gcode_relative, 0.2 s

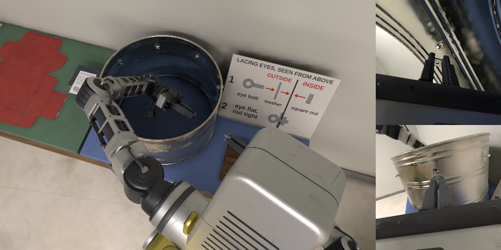R 369 155 193, -7 99 14, 100 7 0, 6. L 353 317 203, 5 -100 0, 71 4 -70, 15. Base. Camera -7 46 1117, 32 25 -91, 64 -77 1

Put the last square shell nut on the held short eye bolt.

T1 G91 G1 X0.0 Y0.0 Z0.0 A0.0 B0.0 C0.0 S0.0
T2 G91 G1 X0.3 Y-0.2 Z-3.8 A0.0 B0.0 C0.0 S0.4
